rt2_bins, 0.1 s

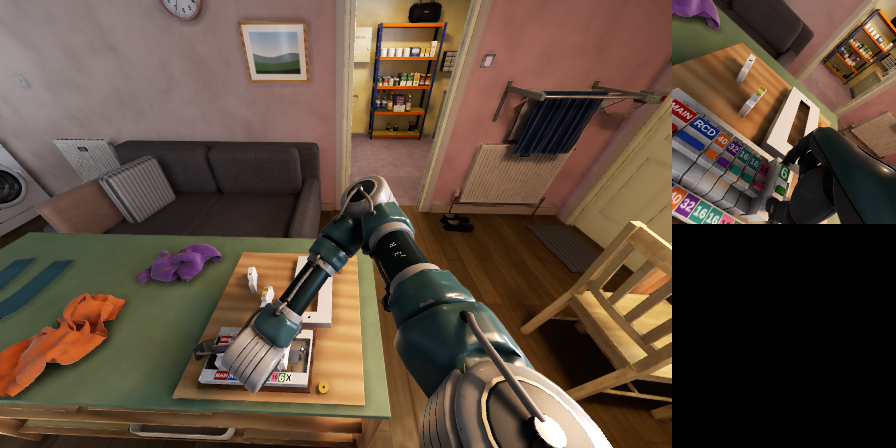R 397 -113 917, -2 -4 -100, 75 -66 1, 23, tips 15 21 124, 15 72 125, 6 45 63, -10 43 56, -22 42 51. Base. Camera 120 -57 1490, 61 -49 -63, -63 -78 0

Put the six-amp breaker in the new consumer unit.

0 128 128 124 128 128 128 235 128 128 128 128 128 128 128 128 128 128 128 128 128 128 128 128 128 128
